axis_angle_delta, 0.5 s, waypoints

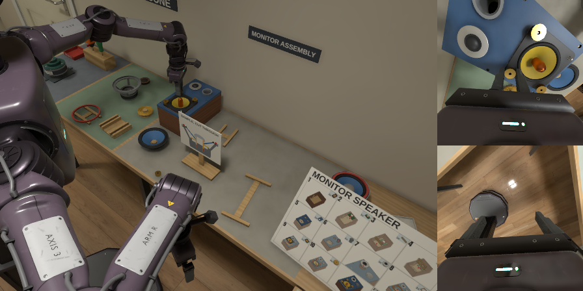R 302 -312 193, 0 0 -100, 0 -100 0, 110. L 597 432 147, 0 0 -100, -62 -79 0, 23. Base. Camera 213 -673 979, 33 62 -71, 89 -45 2

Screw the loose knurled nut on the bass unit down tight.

right position: 0.0 0.0 0.0
left position: -0.1 0.0 0.1; rotation: 0.00 0.00 1.00 20.9; gripper: 3.8
base: 0.0 0.0 0.0
